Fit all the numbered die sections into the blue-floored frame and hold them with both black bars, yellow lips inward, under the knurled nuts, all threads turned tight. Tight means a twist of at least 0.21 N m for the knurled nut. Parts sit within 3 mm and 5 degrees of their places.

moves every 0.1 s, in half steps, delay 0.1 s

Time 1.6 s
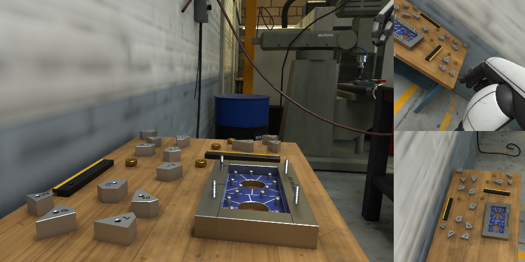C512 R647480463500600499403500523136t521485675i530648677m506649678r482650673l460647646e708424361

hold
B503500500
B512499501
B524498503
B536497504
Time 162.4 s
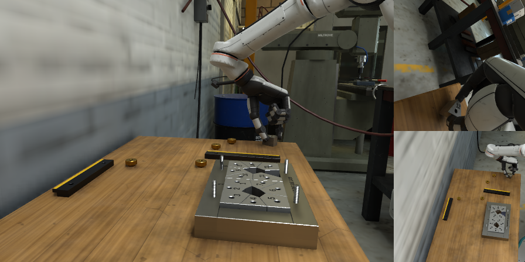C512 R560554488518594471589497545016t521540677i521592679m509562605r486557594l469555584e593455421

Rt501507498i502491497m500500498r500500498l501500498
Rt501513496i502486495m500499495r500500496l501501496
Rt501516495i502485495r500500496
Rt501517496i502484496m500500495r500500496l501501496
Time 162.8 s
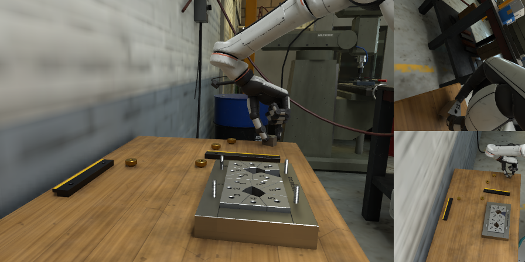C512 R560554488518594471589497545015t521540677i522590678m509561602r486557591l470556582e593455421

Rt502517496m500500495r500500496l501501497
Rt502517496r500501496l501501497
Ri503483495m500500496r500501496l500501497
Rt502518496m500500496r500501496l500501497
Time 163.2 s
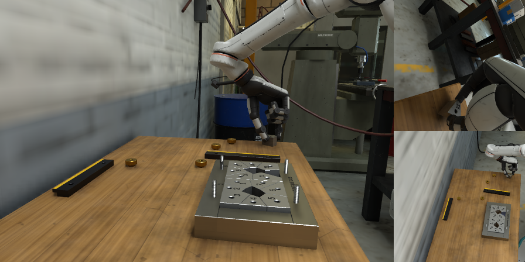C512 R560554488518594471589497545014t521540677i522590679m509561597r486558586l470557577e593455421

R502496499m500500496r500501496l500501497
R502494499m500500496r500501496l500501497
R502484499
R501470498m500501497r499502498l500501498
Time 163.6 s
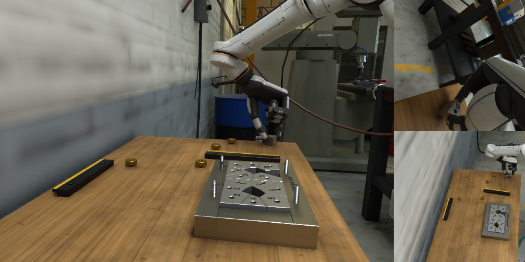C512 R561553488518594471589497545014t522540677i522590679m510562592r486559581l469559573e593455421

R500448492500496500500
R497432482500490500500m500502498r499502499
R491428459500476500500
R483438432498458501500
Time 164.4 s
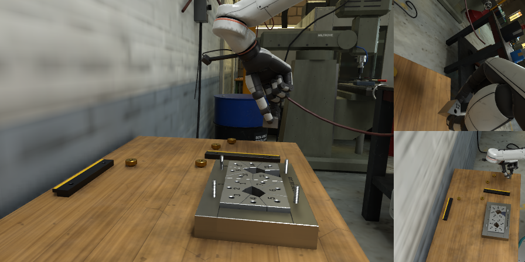C512 R554535465530594483554497584015t522540677i522590679m510564589r485561579l469560572e606440400

R472498381498426501500
R472498383498426501500
R474498381499426502500
R473498379497426503500
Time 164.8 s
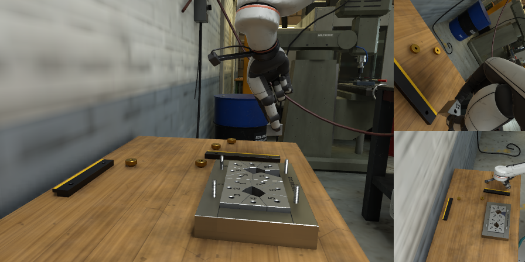C512 R548535440535593503500496600015t522540677i522590679m510564589r485561579l469560572e622434385

R474498381496424501500
R475498385496426501500
R476498382494426502500
R476498384494426502500
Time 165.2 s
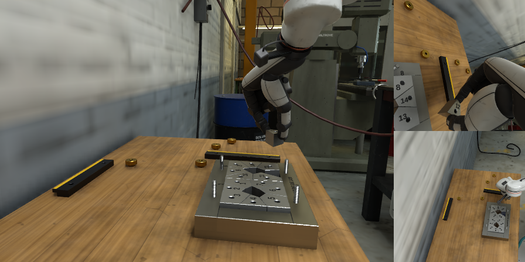C512 R542535415529593523445497583015t522540677i522590679m510564589r485561579l469560572e639432381

R477498392494432502500
R480500406494440500500
R486508433494456500500
R489514461494474502500
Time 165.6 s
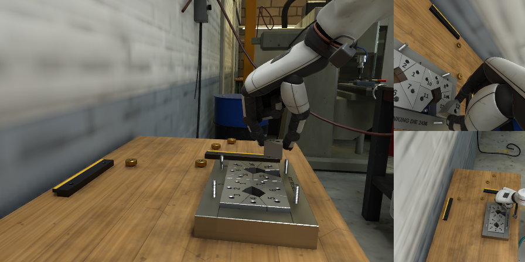C512 R536535393516593533412498547015t522540677i522590679m510564589r485561579l469560572e650433384

R494516487494490502500
R498514499
R501508502
R501502502
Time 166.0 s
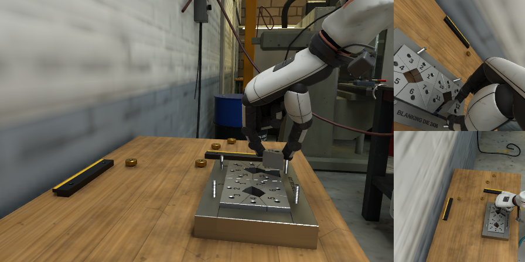C512 R535538389513594533408499540015t522540677i522590679m510564589r485561579l469560572e651433384

hold
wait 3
R501498502
R499498504
hold
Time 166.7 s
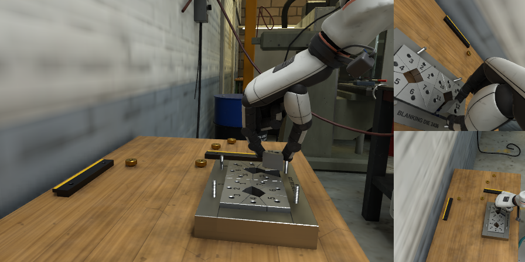C512 R535539390513594532409499540015t522540677i522590679m510564589r485561579l469560572e651433384

hold
hold
R502500499
R504504499
R506508498
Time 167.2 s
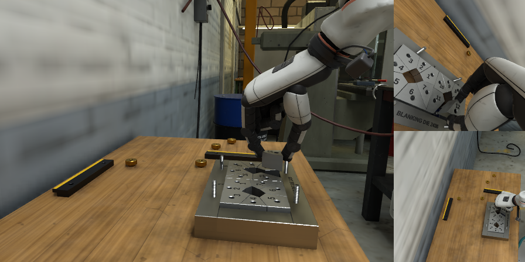C512 R535539390513594532409499540015t522540677i522590679m510564589r485561579l469560572e651433384

R505508496
R504508499500502500500
R502508499
R498508501
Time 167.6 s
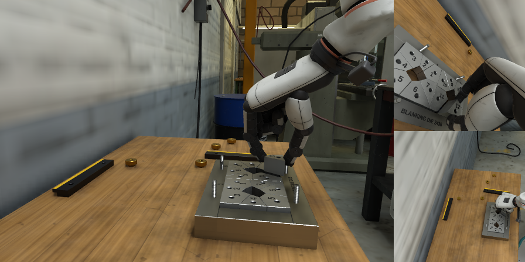C512 R536542389513594532409499541015t522540677i522590679m510564589r485561579l469560572e650433384

R495506504
R495506505
R497506503
R498506501
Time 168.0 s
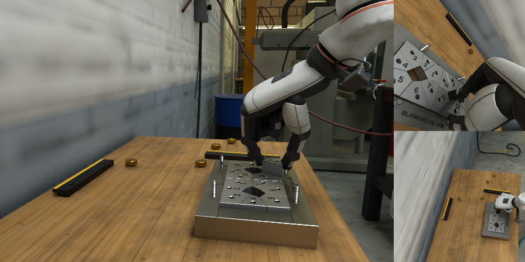C512 R535544390513594532409499541015t522540677i522590679m510564589r485561579l469560572e648433384

R502508499
R504508499
R502508501
R502508501
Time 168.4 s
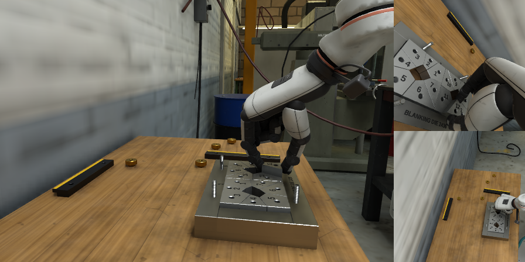C512 R535546389513594532409499541015t522540677i522590679m510564589r485561579l469560572e647433383

R502506499
R500502500
hold
hold
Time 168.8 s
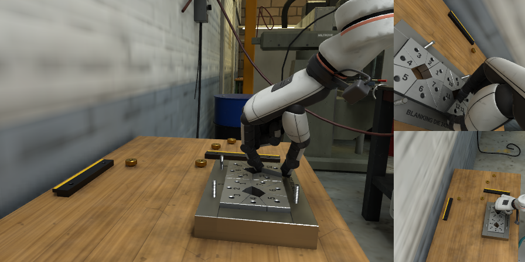C512 R535547390513594532409499541015t522541677i522590679m510564589r485561579l469560572e646433383

Rt501512497i501488497
Rt500503499i500496499
R502496501t500499500i500501500
R502492501t500499500i500501500
R500486500t500498500i500502500
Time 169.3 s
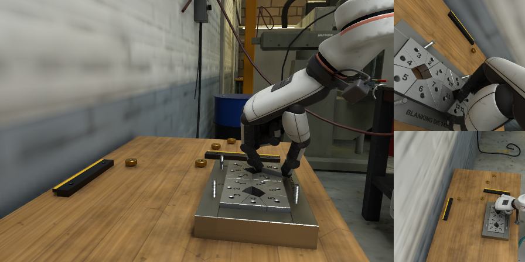C512 R535547390513594532409499541017t522539677i522591679m510564589r485561579l469560572e646433383

R500476500t500496500i500505500m500500503r500499502l500499502
R501460502t500493500i500509500m500499507r500499505l501498505
R502448501t500495500m500496508r500498505l502496506
R502456501t500498500i500503500m499499509r500498509l501499505
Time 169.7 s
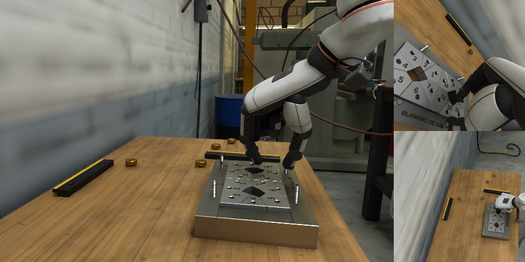C512 R535541390513594532409499541023t522535677i522596679m510563592r486560582l469558574e649433384

R500470500500500500500i500500499m499500509l500500505
Rr500499506l500500504
R501496502
Rm500500502r500500503l500500502
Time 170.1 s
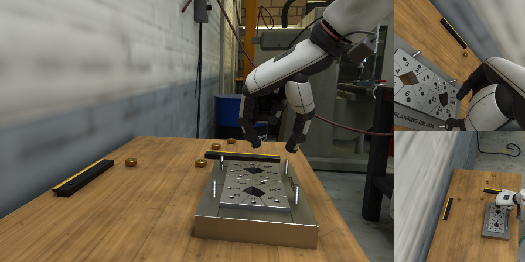C512 R535535389513594532409498541026t522533677i522600678m509562603r486557591l469557581e653433385

Rl501500502
R500498500
Rt500495501i500507502m500500506
Rt499480502i501520503m499505529
Rt500468502i504535501m497535560
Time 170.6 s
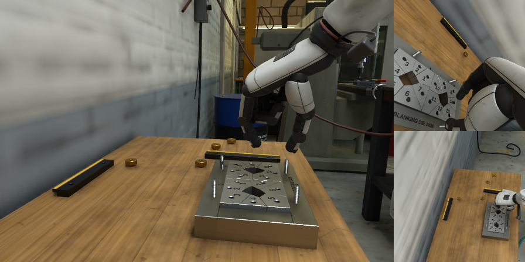C512 R535534389513594532409499541028t522532677i522602678m509561606r486557594l470556584e653433385

Rt500459498i508534499m496575563l500499501
Rt501471496i508527496m500572539
Rt500484496i508513497m504551511
Ri504506498m504522500
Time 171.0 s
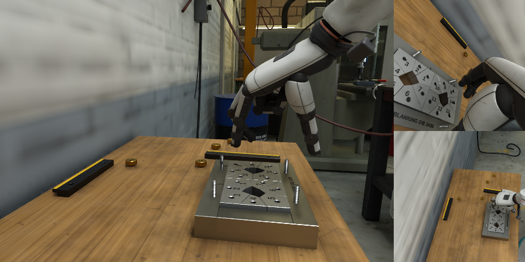C512 R535535389513594532409499541124t521490677i529643679m505627678r486557594l470555584e653433385

hold
hold
hold
R487500514498494501500t500509501i500492501m500497500
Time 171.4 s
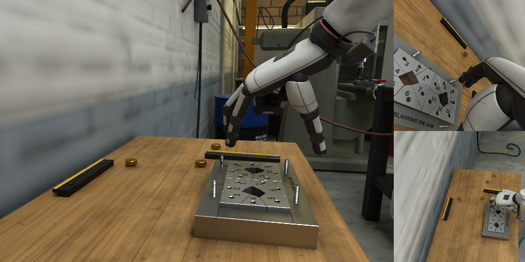C512 R535535389513594532409499541136t521484675i533648677m509649678r486557594l469555585e653433385

R471500529496486501500t500514501i500487501m500491500
R447500550494474502500t500516501i500485501m500488500
R430500563492464502500t500514500i500487500m500488500
R436500561495466504500t500514500i500488500m500488500
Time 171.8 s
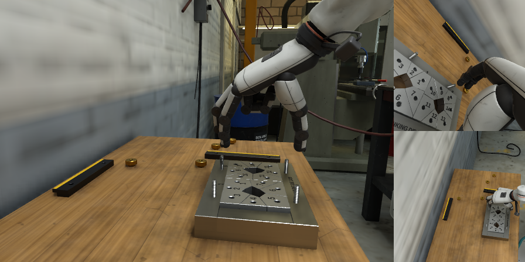C512 R530535393511595531406500534123t521495676i533637678m509643678r486557594l469555585e651433383

R452498551495474505500t500514500i500488500m500488500
R460496542495476505500t500515500i500488500m500488500
R462496542497478505500t500512500i500488500m500488500
R462498542497478503500t500510500i500488500m500488500
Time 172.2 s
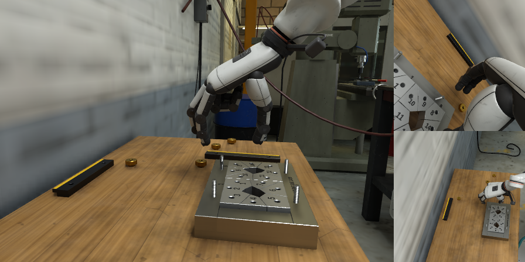C512 R516535406503596527400501509086t521515676i533619678m509625678r486557594l469555585e644432380

R467498540497478503500t500508500i500488500m500488500
R471498539497478503500t500508500i500488500m500488500
R475500536494480502500t500508500i500495500m500488500
R475500536494480502500t500497500i501500500m500494500
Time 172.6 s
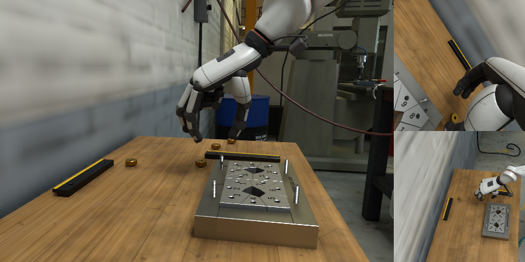C512 R508535415498597525400500491058t521527676i533604678m509609678r486557594l469555585e635432382

R475500536496478501500t500502500i500497500r500500499l501500499
R478500539496474499500t500501500i500497500m500497500r500499500l501500500
R481500545494470500500t500504500r500499500
R482498547494466500500i500499500m500499500r500500501
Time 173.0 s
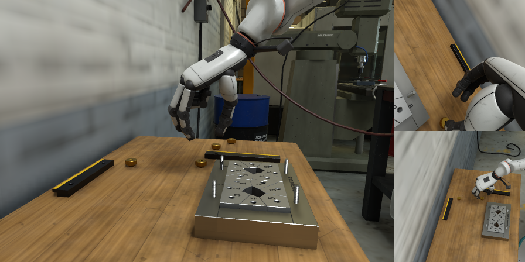C512 R503536422495598520403501474050t521530676i533600678m509603678r486557594l470555584e626433386

R491500552493460498500t500508499i500496499m500497499r500501497l500501498
R503502557490450494500t500502500i500501500m500499500r500501500l500500501
R522502556490448492500t500504500i500499500m500497500r500500499l500500499
R539502552492448492500t500498501i500502501m500501501r500500501l500500501
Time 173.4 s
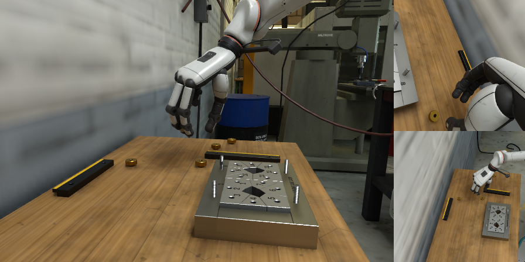C512 R500536433491599513416500445041t521536676i533597677m509599677r486557593l470556583e614437395

R560502544493446489500i500501500
R575504538492446488500t500498500m500501500
R582506534494448487500
R588508528496450485500
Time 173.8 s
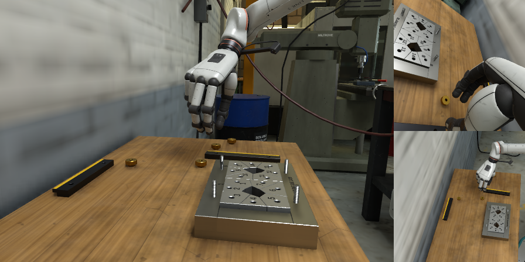C512 R512537442492600504445499416044t521534677i533599678m509600678r486557594l469556584e607442406

R576520521496460486500
R558534515499470488500
R537546506499482490500
R519550501500494492500
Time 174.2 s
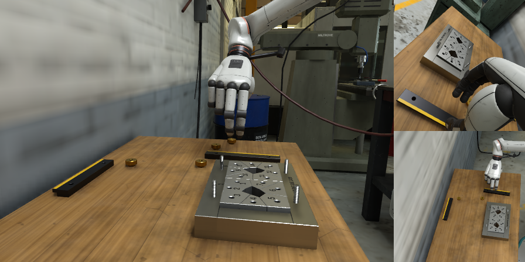C512 R527541447497600500474500404045t521534676i533600678m509600678r486557594l469556584e605444412

R508544500
R504528499
R503512497
R502502499
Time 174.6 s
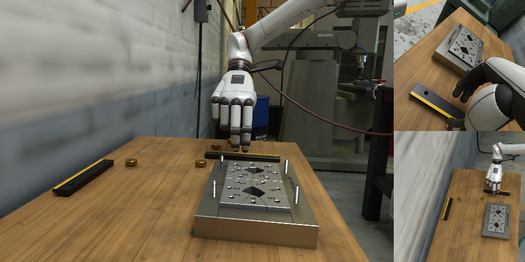C512 R530550447500600500476500403045t521534676i533600678m509600678r486557594l469556584e602447414

R502498499
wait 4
R503498497
hold
hold
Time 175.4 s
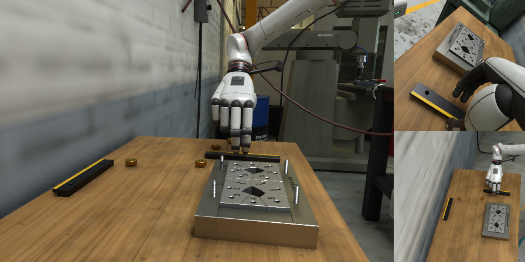C512 R530551447501600500476500403045t521534676i533600678m509600678r486557594l469556584e602447414

hold
R502506499t500501500i500499500m500499500
R503514497
R503520497501502502500
R502522499
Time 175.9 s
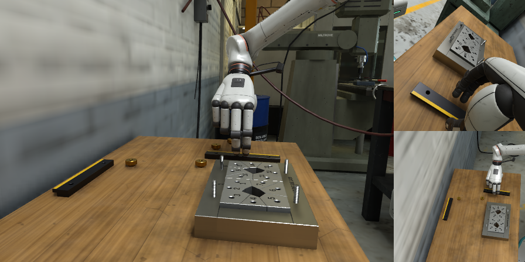C512 R530552447501600500476500403044t521534676i533599678m509599678r486557594l469556584e602447414

R502520499
R502514499
R501506498
hold
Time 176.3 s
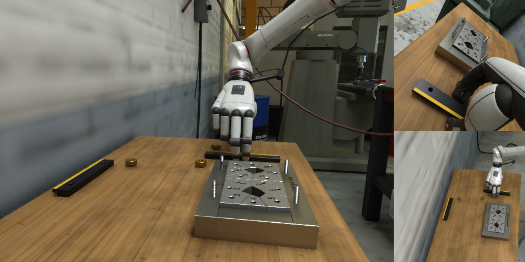C512 R530557447500600500475500403043t521534676i533599678m509599678r486557594l469556584e602447415

R502500499
hold
Rt500502500i500498500m500497500
Rt500504500i500496500m500495500
Rt500504500m500495500
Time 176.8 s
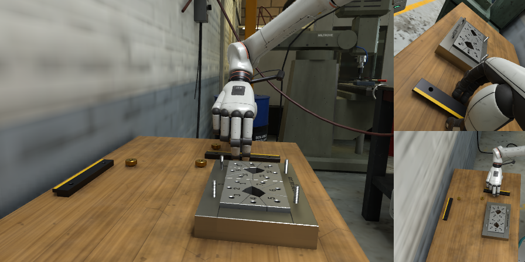C512 R530557447500600500475500403042t521535676i533598678m509598678r486557594l469556584e601448415

Rt500504500i500496500m500495500
Rt500504500i500496500m500495500
Rt500504500i500496500m500495500
Rt500504500i500496500m500500499
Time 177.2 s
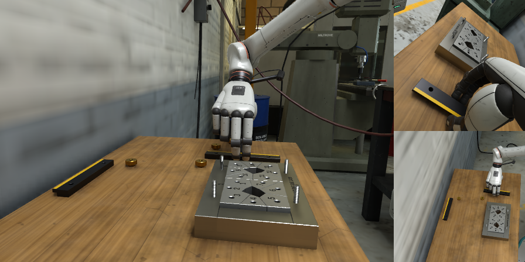C512 R530557447500600500475500403032t522539677i533593678m509592678r486557594l469556584e602447415

R502500499t500501500i500501500m500499499
Rt501511497i499496499m499494498r500500498l501500499
Rt502522494i499490497m499488496r500500496l501500496
Rt502530490i498485496m499484494r500500496
Ri498487496r500500496l501501496
R502496499i498486496r500500496l501501496
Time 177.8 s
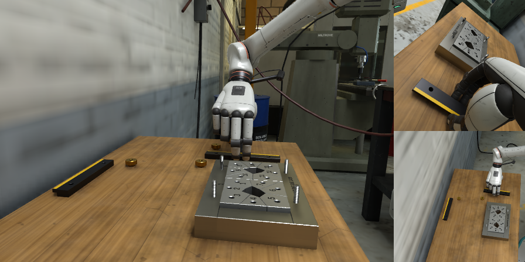C512 R530557447500600500475500403027t522542676i534590678m509591678r486557590l470556581e602447415

R502486499m499485494r500501496
R502472499r500501496l500501497
R501446498r500501496l500501497
R501426498500502500500
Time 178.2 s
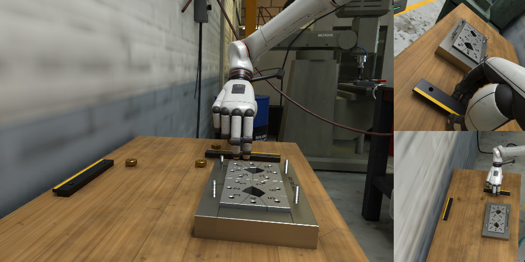C512 R530556447500600500476500403027t521542676i533590678m509590678r486558586l470557577e602447415

R502418493500510500500r499501496l500501497
R503430487500522500500
R504454476500540500500
R506476469500556500500r500502499l500501499
